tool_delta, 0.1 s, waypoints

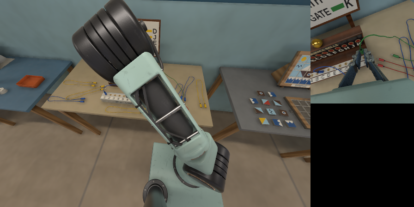R -41 527 617, 14 75 64, 98 0 -21, 13. Base. Camera 687, 0 84 55, 100 0 0

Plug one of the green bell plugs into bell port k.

R467498540507509492487 B500500500
